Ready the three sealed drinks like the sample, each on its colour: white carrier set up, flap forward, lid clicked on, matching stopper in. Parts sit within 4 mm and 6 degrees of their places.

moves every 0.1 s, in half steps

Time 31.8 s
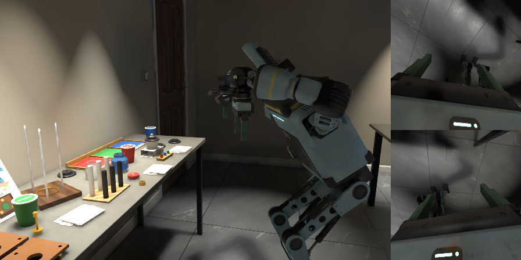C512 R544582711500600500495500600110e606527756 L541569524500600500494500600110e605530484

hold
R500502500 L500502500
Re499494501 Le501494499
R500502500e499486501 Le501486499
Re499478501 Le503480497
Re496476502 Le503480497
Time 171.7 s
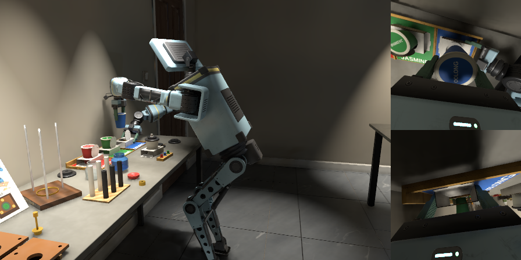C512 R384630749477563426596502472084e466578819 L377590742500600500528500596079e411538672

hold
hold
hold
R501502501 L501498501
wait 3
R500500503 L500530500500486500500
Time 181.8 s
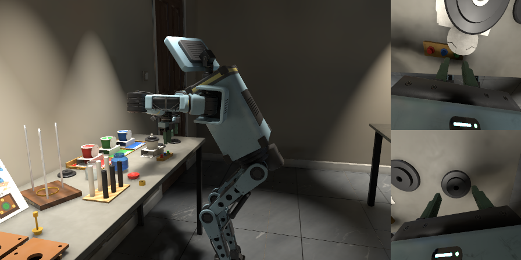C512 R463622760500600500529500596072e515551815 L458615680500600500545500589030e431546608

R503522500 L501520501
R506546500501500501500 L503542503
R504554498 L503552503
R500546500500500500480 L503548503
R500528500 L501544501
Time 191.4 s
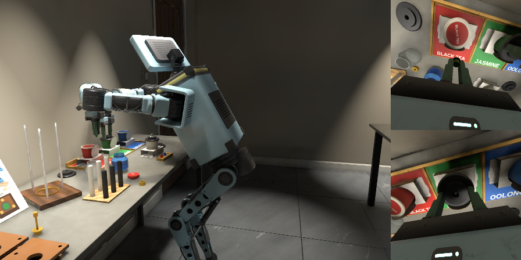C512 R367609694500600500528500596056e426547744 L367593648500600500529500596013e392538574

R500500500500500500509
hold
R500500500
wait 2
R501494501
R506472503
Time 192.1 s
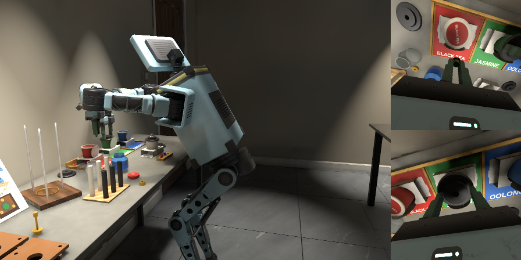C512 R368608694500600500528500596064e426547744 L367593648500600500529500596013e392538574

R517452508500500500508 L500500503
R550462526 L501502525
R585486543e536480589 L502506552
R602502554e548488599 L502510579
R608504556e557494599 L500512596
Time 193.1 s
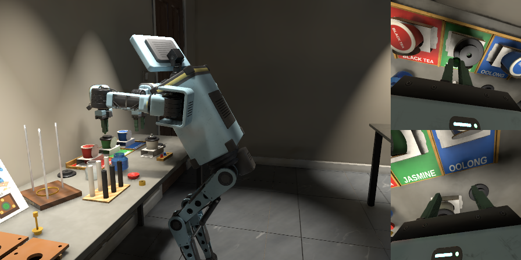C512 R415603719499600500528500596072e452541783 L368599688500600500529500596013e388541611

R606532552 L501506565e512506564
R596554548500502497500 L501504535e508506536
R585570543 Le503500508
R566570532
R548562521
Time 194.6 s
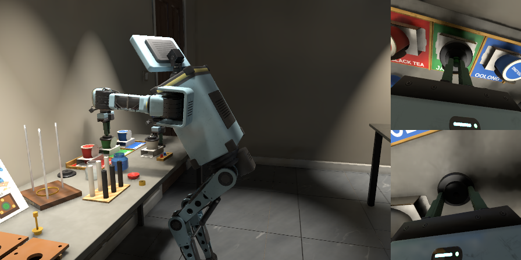C512 R440632731500600500528500596055e473556797 L368604695500600500529500596013e390544621

L500524500
L500534500
L500540500
R499504501500500500496 L500544500
L500546497
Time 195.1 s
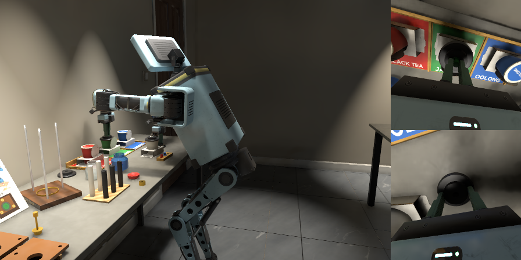C512 R440632731500600500528500596055e473556797 L368606695499600501528500596014e390546621

hold
hold
hold
hold
R490478502 L500524500
R480450504 L500506500
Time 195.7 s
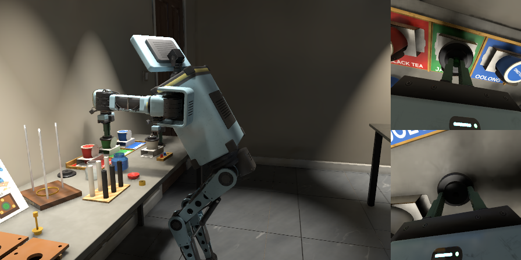C512 R439629731500600500528500596054e474556797 L368606695499600500529500596014e390546621

R455424508 L500502500
R435412509 L500500500501500499510
R420408512 L500500500500500500508
R413412513e465452479
R403424515e459456474 L500500500500500500500
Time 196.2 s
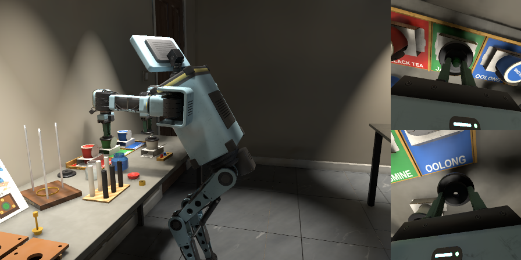C512 R419606734500600500528500596054e468545795 L368606695500600500528500596024e390546621

R393442517e453472471 L501500499502500504500
R385466518e444486463 L504500498507500519500e493488478
R379484518e435500455 L510502495511500536500
R374490518e435498450 L512492495514500550500e496462456
R381504519e435504444 L518498495516500552500e498472466
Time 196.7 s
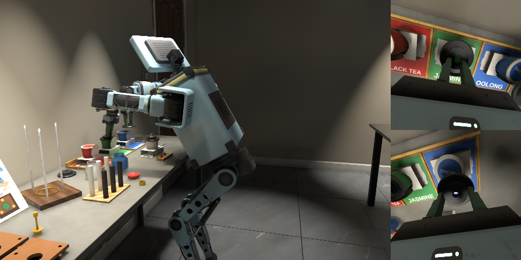C512 R388599739501600499528500596054e453541784 L370605694471595508528500596022e389541614

R396504517 L524498497515500540500e500476479
R423512514 L532516491508500524500
R457504510 L536520489500500503500
R486504504 L543532488495500482500
L546538488488500462500
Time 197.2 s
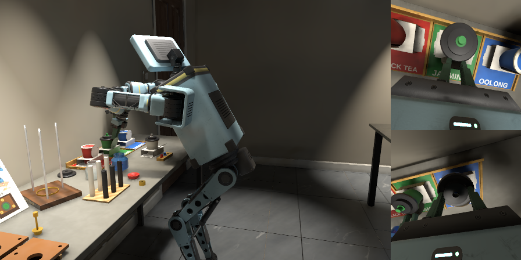C512 R374600741500600500528500596054e443542774 L380610692465593511529500596022e388540611

L543540488484500448500
L536538489484500448500
L528534493488500457500
L517520496493500475500
R500500500
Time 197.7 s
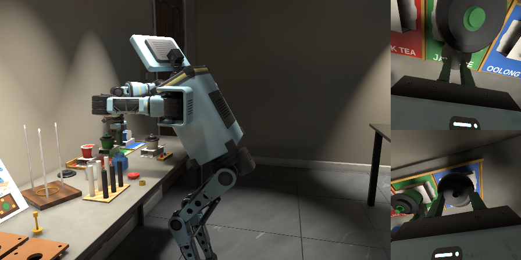C512 R374600741500600500528500596054e443542774 L387618689500600500528500596022e388549613

hold
hold
R517520496 L500468500e500476497
R536536492 L497434497e500460494
R539532492 L491414484e500450479
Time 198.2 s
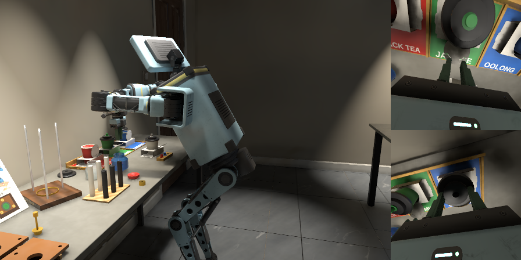C512 R379605740500600500528500596054e445544777 L386609689500600500528500596022e388545612

R528514493 L481416464500500500540
R512506495 L462446434500500500540
R504510498 L447482407500500500540
R499510499 L440498396501500499533e502500405
R499512499 L437500393e508498408
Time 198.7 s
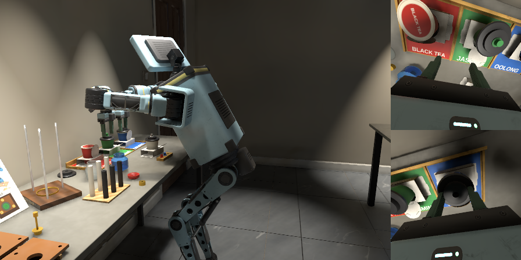C512 R381607739500600500528500596054e447545779 L374599667500600501528499596071e388539593

R500516500 L440500396
R501522501 L442502394
R500524500 L439500394
R500534500 L439502394497500500500e522506431
R501536501 L438506396e523500438
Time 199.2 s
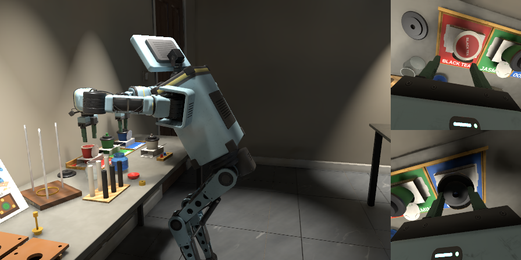C512 R381609739499600500528500596054e447546779 L358599639500600501529499596072e393541571

L436512397
L438528402
L442548406
L449568416
L455582430e508532483
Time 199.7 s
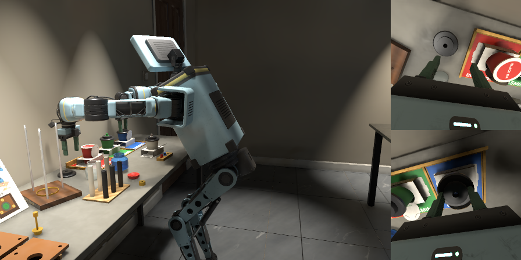C512 R381609739499600500528500596054e447546779 L344611613501600500529499596072e398547560

R500534500e499510499 L464578447e505526491
L474560463e504520496
L485534481
hold
L496502502
hold
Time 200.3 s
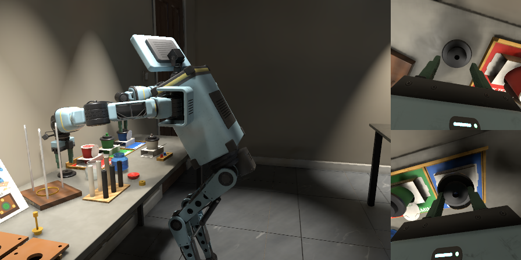C512 R381609739499600500528500596054e447546779 L340622606500600500529500596072e398551559

hold
hold
L496502504
hold
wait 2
R500518500 L497524503
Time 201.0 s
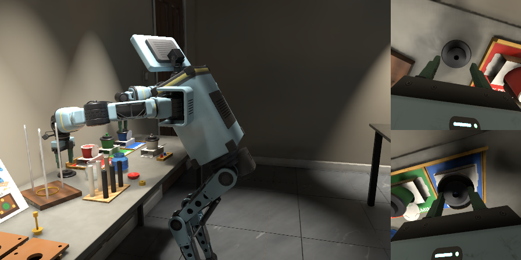C512 R381609739499600500528500596054e447546779 L340622607500600500529500596072e398551559

R500506500 L499546504
R500502500 L500554503500500500500
R500500500 L500546500
L500528500
hold
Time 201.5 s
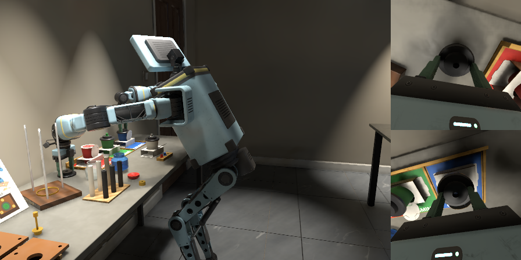C512 R381609739500600500528500596054e447546779 L340632607500600500528500596072e398556560

hold
R499500499500500500510 L500506500500500500480
hold
hold
hold
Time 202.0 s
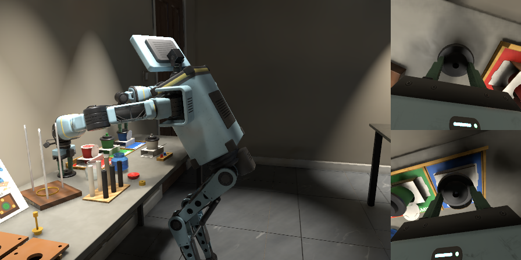C512 R381609739500600500528500596064e447546779 L339632607500600500528500596055e397556560

hold
L501506499500500500496
R500496500
R500478500
R506462500
R529464491
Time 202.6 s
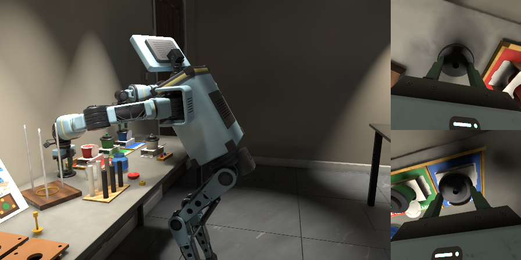C512 R382604739500600500528500596064e447544779 L339632607500600500528500596055e398556560

R556480483
R559492483e528490525
R547498486500502500500e524488519
R526500491
hold
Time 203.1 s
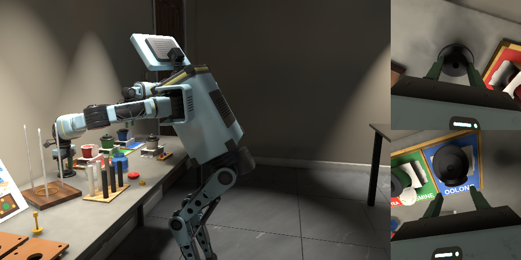C512 R394601735499600500529500596064e453541784 L339633607499600500529500596055e398555561

hold
hold
L503482503
L503454508
R500500500 L503424527
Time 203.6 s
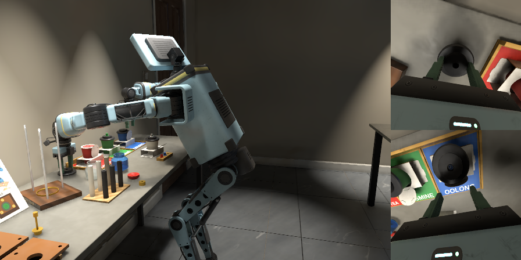C512 R394601735500600500529500596064e453541784 L340628608499600500528500596055e398553560

L507410546501500499500
L510404560e488456522
L511406566
L513420581
L517442595
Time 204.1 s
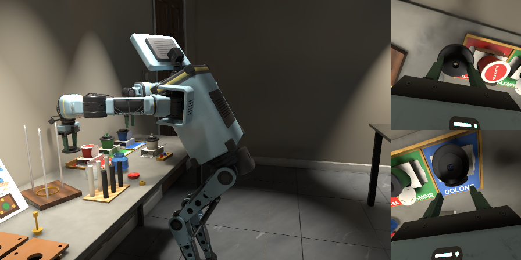C512 R394601735500600500529500596064e453541784 L342604624500600500528500596055e394544567

L517472607
L517492610e477488576
L515502594
L511502572
L508504539
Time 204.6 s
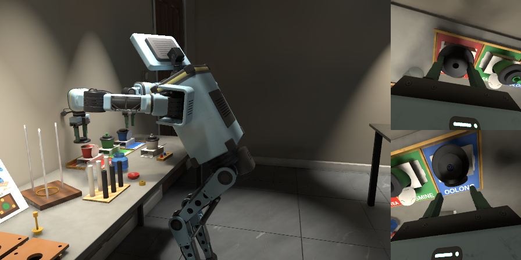C512 R394602736500600500529500596064e453541784 L347601650500600500528500596054e389541585

L502502513
hold
hold
hold
hold
L501500499
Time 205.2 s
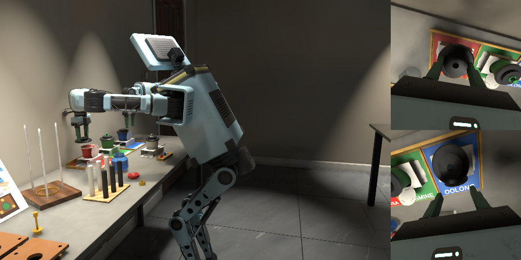C512 R394602735500600500529500596064e453541784 L347601651500600500528500596054e389542586

L503498497
hold
hold
hold
L515518498
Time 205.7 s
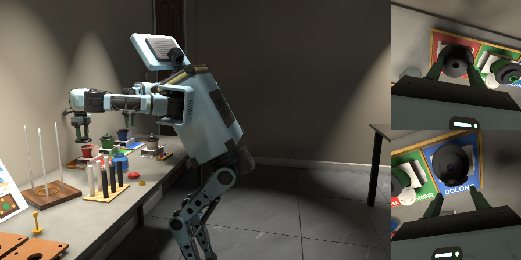C512 R394602735500600500529500596064e453541784 L348601651500600500528500596054e389542585

L531534495
L534530492
L527514494
L514506496
L503506500
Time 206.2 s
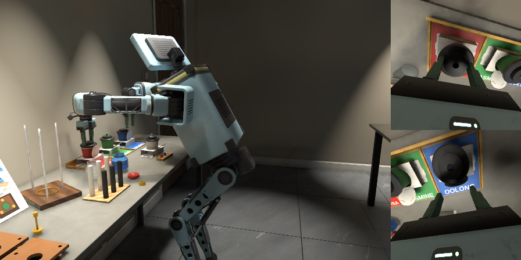C512 R394601735500600500529500596064e453541784 L354606650500600500528500596054e390544581

L500510500
L500514500
L500518500
L500520500
L500524500
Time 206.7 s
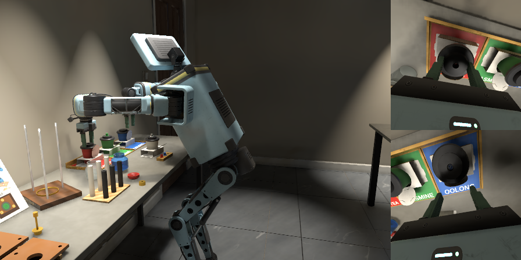C512 R394601735500600500529500596064e453541784 L354609650499600500528500596055e390546581

L500534500
L501534499
L501534499e499510501
Le499508501
hold
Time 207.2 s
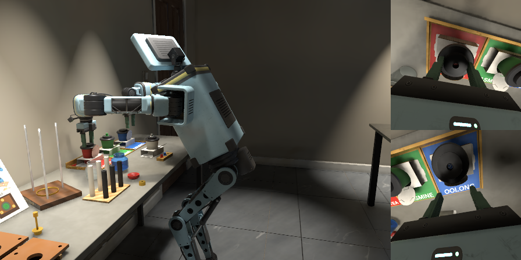C512 R394601735499600500529500596064e453541784 L354609650499600500528500596055e390545582

hold
L501518499
L500506500
L500502500
L500502500500500500510
L500500500
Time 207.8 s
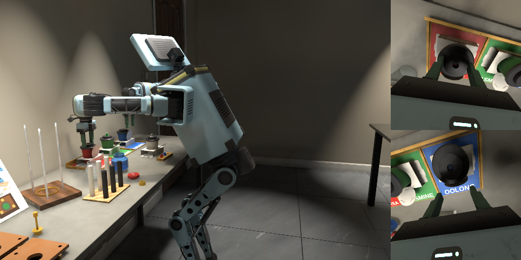C512 R394601735500600500529500596064e453541784 L354609650500600500528500596062e389545582

hold
hold
hold
hold
L500496500
L500478500
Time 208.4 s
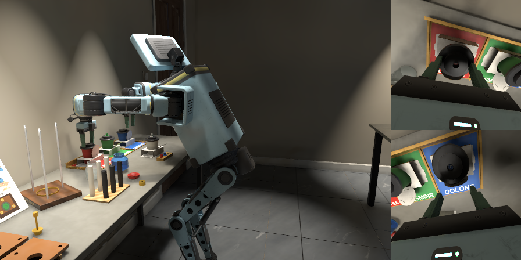C512 R394601735500600500529500596064e453541784 L354608650500600500528500596065e390545581

L507460498
L535462491
L560478484e513480458
L561492480
L549498485
